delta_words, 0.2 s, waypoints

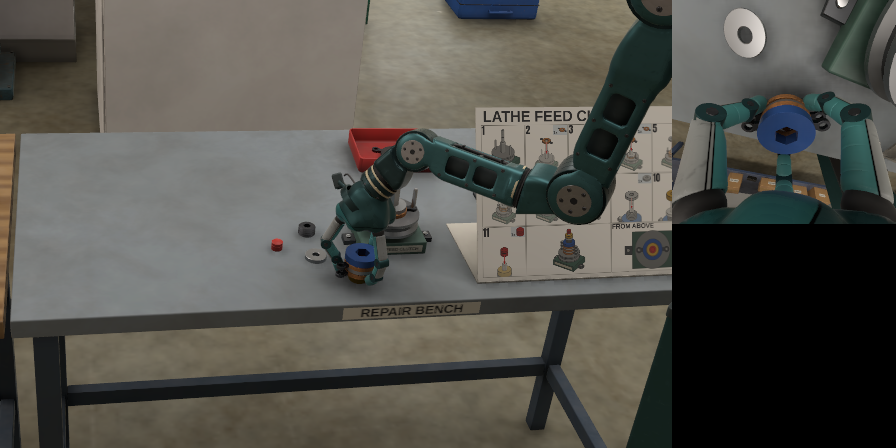R 140 1062 1578, 0 100 0, 100 0 3, 50, tips 0 -31 152, 29 17 152, -31 18 152. Base. Camera 1087, 5 53 85, 100 -9 0

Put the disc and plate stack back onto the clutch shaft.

R right 1 up 31 cw 1 close 15t500532484i459479474m542476473 B500500500
